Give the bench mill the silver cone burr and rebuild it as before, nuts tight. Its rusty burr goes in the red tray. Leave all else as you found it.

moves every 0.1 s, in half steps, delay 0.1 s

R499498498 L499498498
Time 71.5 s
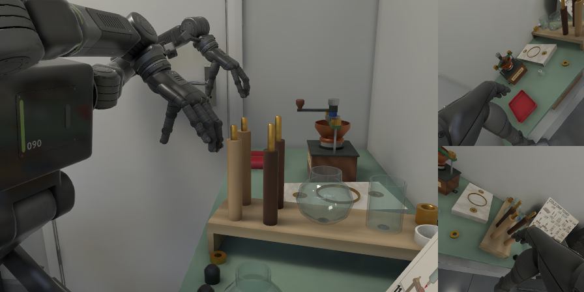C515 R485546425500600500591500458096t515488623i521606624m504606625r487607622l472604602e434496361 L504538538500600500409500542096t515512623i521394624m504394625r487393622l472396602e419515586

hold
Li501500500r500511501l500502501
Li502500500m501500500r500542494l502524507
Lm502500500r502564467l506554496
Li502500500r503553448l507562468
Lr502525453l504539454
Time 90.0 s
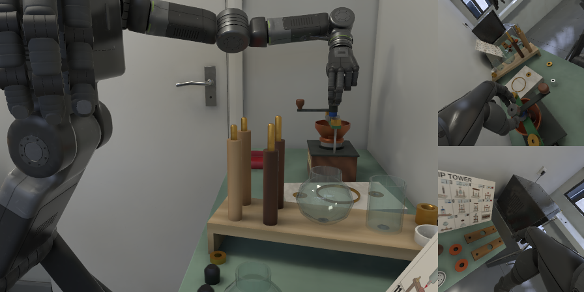C515 R472509320500600501537501407096t515488623i521606624m504606625r487607622l472604602e391484320 L576539501500600500521500598027t515474624i524433625m506433625r490460566l479461559e509493528

L499500503500474500500t502477493i498513497m499512496r500500497l501500497
L500498504500448500500t503474491i498513496m499513495l501499497
L500498504500420500500r500500497l501499497e446558596
L497498504499400498500t503475491i498514496m500512495r500500497
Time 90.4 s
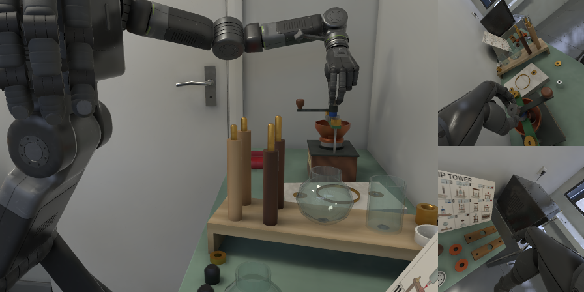C515 R472509319500600501537501407096t515488623i521606624m504606625r487607622l472604602e391484320 L576539501500600501493499600020t515470623i524435625m506436625r490460562l479460556e504501539

L497498504499390498500l500500498
L498498501497386499500r500500497l500500498e443538567
L499498503498388501500t502477492i498513496l500500498
L498498501500388500500t502478493i498512496m500511496r500499497l500499498
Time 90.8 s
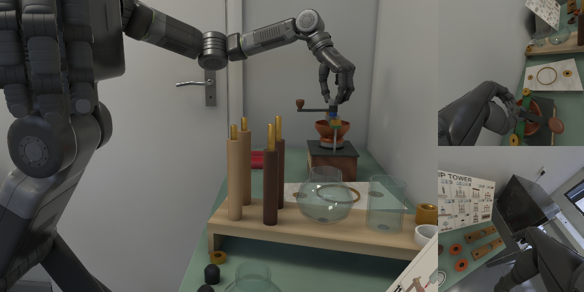C515 R472509320500600501537501407096t515488623i521606624m504606625r487607622l472604602e391484320 L576539501500600500429500570020t515471624i524436625m506436625r490460559l479460553e493508553

L498498501500388500500t502480493m500510496l500499498
L498498501499384498500t502481494i499511497
L501498502500378500500t502482495i499510497r500499499l500499499
L501498502500372500500t502483495m499509497
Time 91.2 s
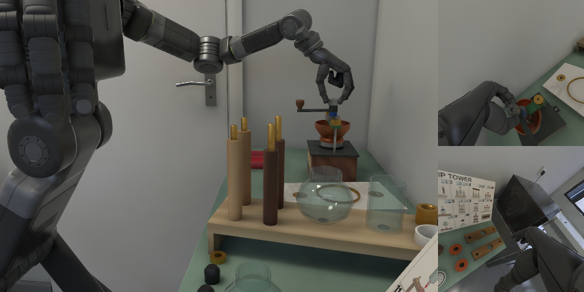C515 R472509320500600501537501407096t515488623i521606624m504606625r487607622l472604602e391484320 L576539501500600499400500503020t515471624i524436625m507436625r490459557l478459552e493511551

L501498502500372500500t502484495r499499499
L501498502502370499500i498509497m499508497r499499499
L501498502503372501500
L501498502501392502500r500499499
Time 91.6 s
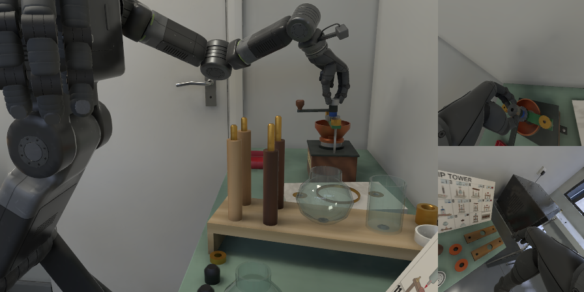C515 R472509319500600501537501407096t515488623i521606624m504606625r487607622l472604602e391484320 L576539501501600500431500428021t515472624i524436625m506436625r490458556l478458551e501513533

L500498500501416502500t502481494i498510497m500509497e535462435
L500498500500434500500t502479493m500509496e539422475
L498498501500436500500m500510496e540398486
L497500504500430500500e536398469
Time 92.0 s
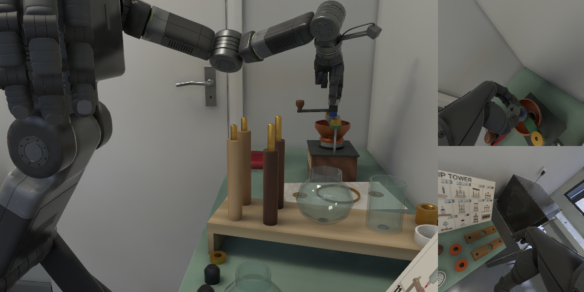C515 R472509320500600500537501407096t515488623i521606624m504606625r487607622l472604602e391484320 L576539500501600500474500403020t514471624i523436625m506436625r490457556l478458551e508502525

L499498503498424501500t502483495i499509497m500508497e530414446
L499498503500442500500t501494498i500503499m500503499
L499498503500468500500t500501500i500499500m500499500e508472470
Lt500501500m500499500
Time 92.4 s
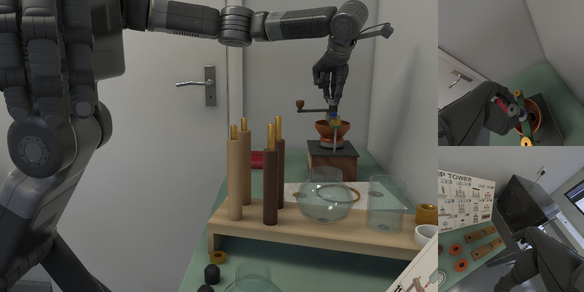C515 R472509319500600501537501407096t515488623i521606624m504606625r487607622l472604602e391484320 L576539500501600501511501401022t514472624i524435625m506435625r490457556l478458551e512490517

Lt500502500i499498500m500498500
Lt500502500i500498500m500498500
L499498503t500504500i500495500m500495500r500500501l500500501
Lt500504500m500495500r500502504l501502503
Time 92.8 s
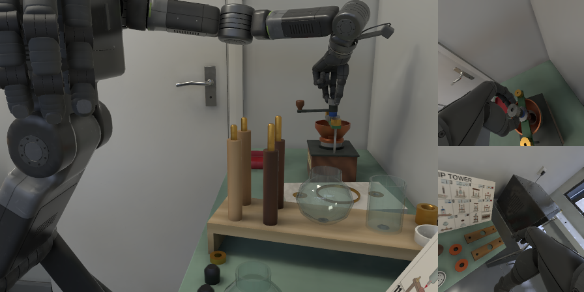C515 R472509320500600501537501407096t515488623i521606624m504606625r487607622l472604602e391484320 L576539501500600501512501401028t514475624i524432625m506432625r490457556l478458551e512490516

L499498503498514501500t501503500i500496500r500501503l500501503
L499498503498540501500r500502506l501502505
L497498504499574498500r500501505l500501503
L497498504499602498500r500500504l500500502
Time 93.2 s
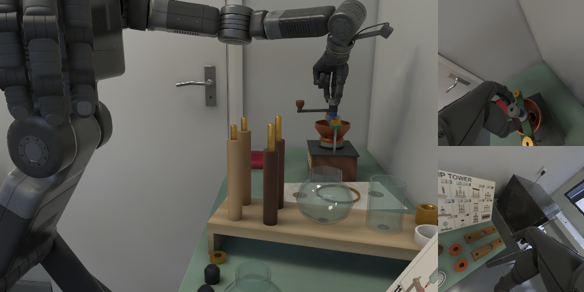C515 R472509319500600501537501407096t515488623i521606624m504606625r487607622l472604602e391484320 L576539501500600500489500401034t515478624i524428625m506428625r490460562l478461556e511490524

L497498504500618500500r500500502l500500502e465496618
L497498504500626500500r500500502
L496498502500626500500e453484611
L496498502499628498500t500500501r500500502l501500501
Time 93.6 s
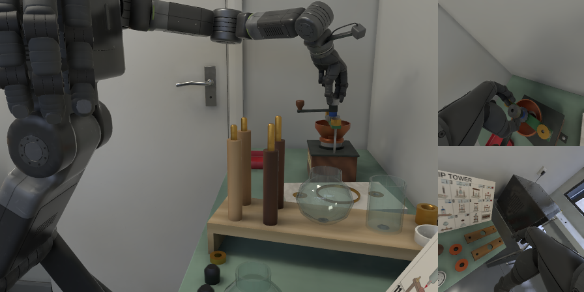C515 R472509320500600501537501407096t515488623i521606624m504606625r487607622l472604602e391484320 L576539501500600500422500438035t515478624i524428625m506428625r490460565l478461558e504489545

L498498501497624499500l501500501
L499498503497618499500
L501498502498612501500l500500501e466482549
L502498504499602498500
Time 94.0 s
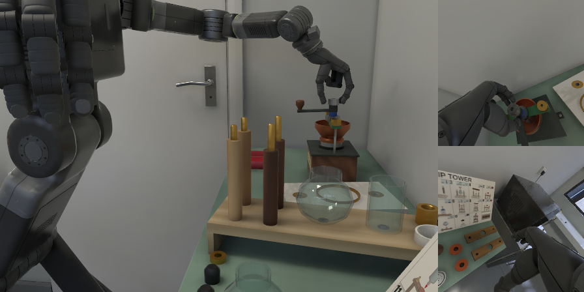C515 R472509320500600501537501407096t515488623i521606624m504606625r487607622l472604602e391484320 L575539501500600500401500511035t515478625i524428625m506428625r490459566l479461559e495488560

L504496503497594499500
L504498503497588499500
L504496503497588499500
L503498501499588498500
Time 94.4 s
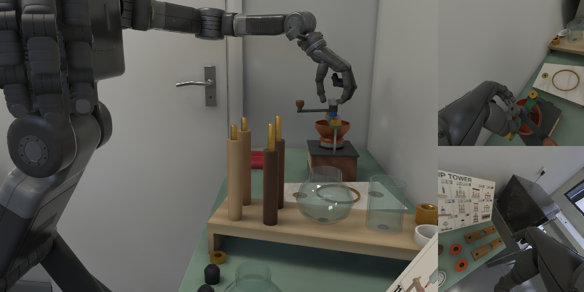C515 R472509320500600501537501407096t515488623i521606624m504606625r487607622l472604602e391484320 L576539501500600499424500565035t515478625i524428625m506428625r490459566l478461559e494487561

L503498501500592500500
L500500500500600500500
L500500500500606500500
L500500500499598498500
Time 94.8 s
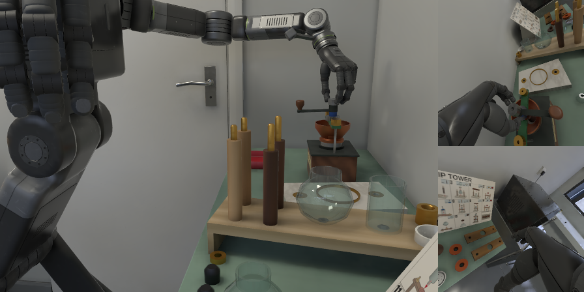C515 R472509320500600500537501407096t515488623i521606624m504606625r487607622l472604602e391484320 L576539501499600499477500597035t515478625i524428625m506428625r490459566l478461559e501491550

L502498499499584498500t500496500i500502500m500502500
L498498501500556500500t500494500i500505500m500505500
L498498501502530499500t500494500
L497498504t500494500i500505500m500505500
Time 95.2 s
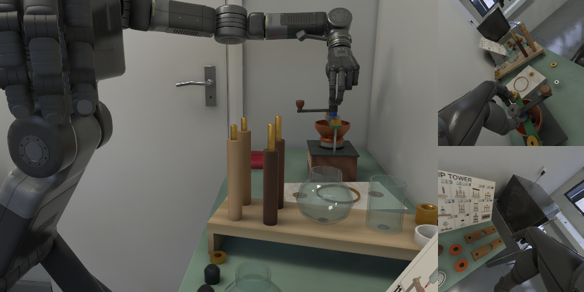C515 R473509319500600501537501407096t515488623i521606624m504606625r487607622l472604602e391484320 L576539501499600499518501598026t515473625i524432625m506432625r490459566l478461559e509488533

Lt500499499i500505500m500505500
L497498504500500500500t500493498i500502499m500502499
L499498503500496500500t502483495i499507498m500506497r500500497l500500498
L500500504500476500500t503473491i498511496m499510495l501500497
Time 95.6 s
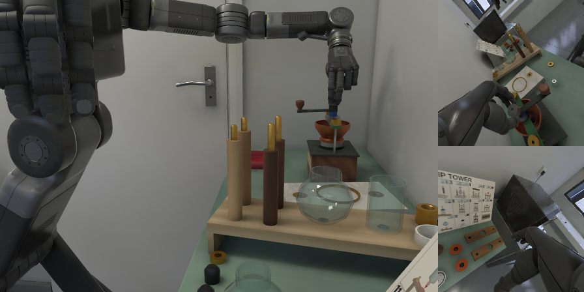C515 R472509320500600501537501407096t515488623i521606624m504606625r487607622l472604602e391484320 L576539501500600499518501598022t515471624i524434625m506434625r490459566l478461559e509488533

L499498503500450500500t503473490i498512496m499512495r500500497
L499498503500422500500t503473490i498513496r500500497l501499498e449516608
L499496503500406500500i498514496m500512496r500500497l501500498
L498496501497398499500l500500498
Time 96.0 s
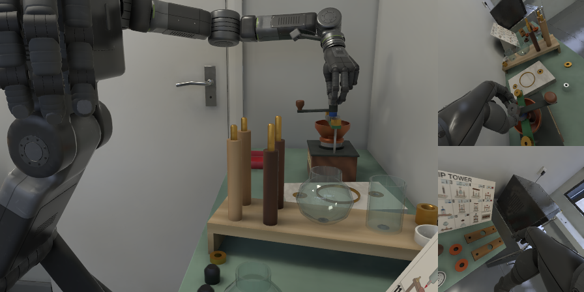C515 R472509320500600501537501407096t515488623i521606624m504606625r487607622l472604602e391484320 L576539501500600500475500597019t515469624i524434625m505436624r490459562l479460556e501491550

L498496501497402499500t503476491m500511496r500500497l500500498
L498496501497406499500t502478492i498513496m500510496l500500498e462478556
L500498500498412501500t502480493i498512496m500509496r500499497l500499498
L500498500498412501500t502482494i498511497m500508497l500499498
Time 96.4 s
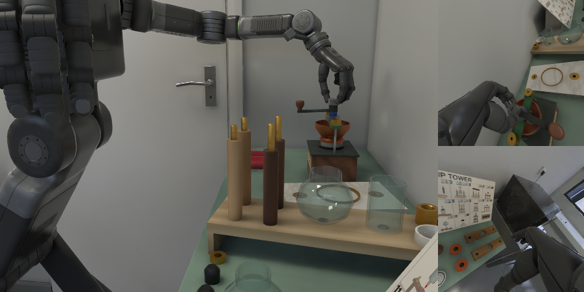C515 R472509320500600501537501407096t515488623i521606624m504606625r487607622l472604602e391484320 L576539501500600499424501565019t515469624i524434625m506436625r490459559l479460553e494488561

L499498498501412502500t502483494i498510497m500507497r500499498l500499498
L500498500500406500500
L500498500500400500500t502484495r499499499l500499499
L500498500500392500500t502482494r499499499
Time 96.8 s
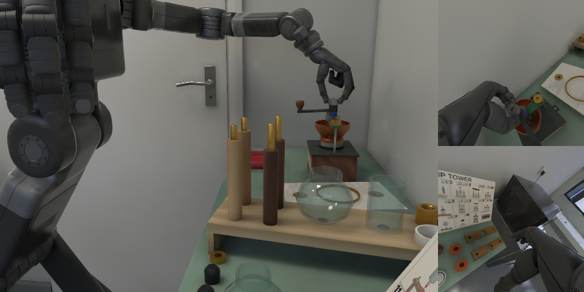C515 R472509320500600501537501407096t515488623i521606624m504606625r487607622l472604602e391484320 L576539501500600499401500511020t515470624i524434625m506436625r490458557l478459551e495487560

L500498500500382500500t502479493i498511497m500509497
L503498501500376500500r500499499
L503498501500372500500
L503498501501372502500t503479493m500508497e552508387
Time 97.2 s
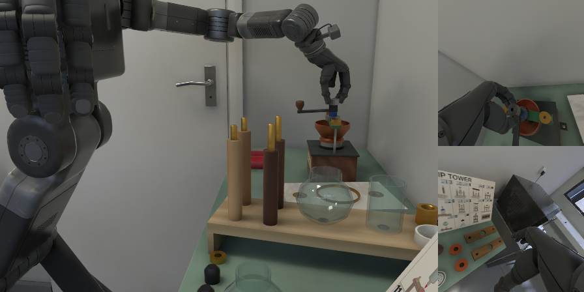C515 R472509320500600501537501407096t515488623i521606624m504606625r487607622l472604602e391484320 L576539501501600499421500439020t514470624i524435625m506436625r490457556l478458551e503489546

L501498502501370502500
L501498502501376502500t504481494i499509497m500507497
L501498502500392500500
L499498503498414501500t503487496i499506498m500505498
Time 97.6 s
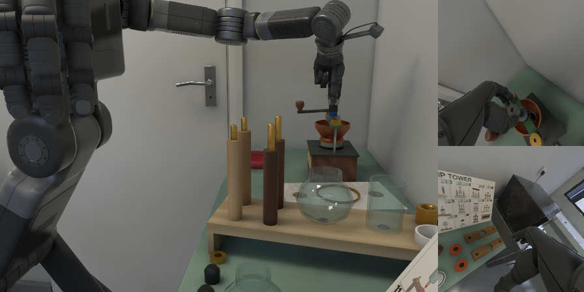C515 R472509319500600501537501407096t515488623i521606624m504606625r487607622l472604602e391484320 L576539500501600501488501401020t514470624i524435625m506436625r490457556l478458551e511491524

L499498503498448501500t501497500i499501500m500501500
L500498504498476501500t500501500i499499500m500499500
Lt500501500i500499500m500499500
Lt500502500i500498500m500498500
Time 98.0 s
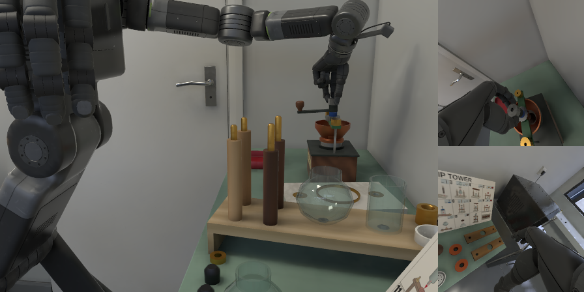C515 R472509320500600501537501407096t515488623i521606624m504606625r487607622l472604602e391483320 L576538501501600500512500401024t513473625i523434625m506434625r490457556l478458551e512490517

Lt501502500i500497500m500498500
Lt501506500i500495500m500494500r500501502l500501501
Lt502505500m500495500r500503503l500500503
L498500501500518500500r500502506l500501503
